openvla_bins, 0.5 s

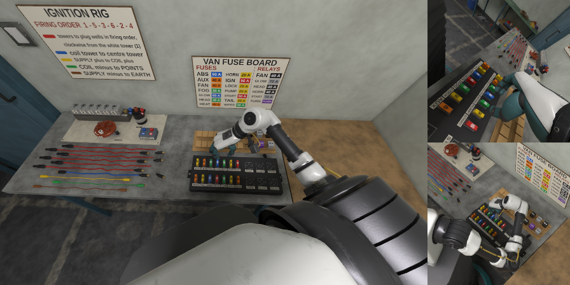R 40 53 704, 3 57 82, -100 8 -2, 35, tips 15 22 124, 23 72 125, 6 72 125, -10 40 66, -22 39 59. Base. Head -25 55. Camera 720, 0 -57 -82

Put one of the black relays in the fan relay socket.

108 91 146 128 107 108 91 128 128 128 128 128 128 128 128 128 128 128 128 128 128 128 128 128 128 128 128
